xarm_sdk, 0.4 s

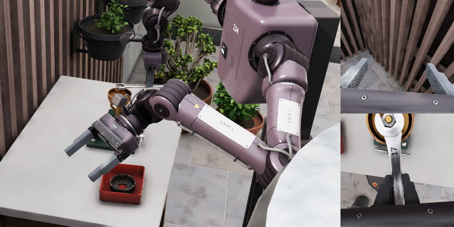R 332 -136 1021, 0 0 -100, -10 -100 0, 17. L 580 360 1091, 80 37 -47, 42 -91 0, 98. Base. Camera 663 1370 1839, -23 -83 -51, -97 21 9
right.set_servo_cartesian([332.4, -136.5, 1021.2, 179.9, -0.1, -5.6])
right.set_gripper_position(134)
left.set_servo_cartesian([580.0, 359.6, 1090.9, 179.9, -61.9, 25.0])
left.set_gripper_position(755)
base.move(0.0, 0.0, 0.0)

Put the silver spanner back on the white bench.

right.set_servo_cartesian([334.1, -170.1, 1036.9, 179.8, -0.1, -8.8])
right.set_gripper_position(3)
left.set_servo_cartesian([579.2, 359.8, 1091.2, 179.9, -61.9, 25.0])
base.move(0.0, -0.2, 0.0)
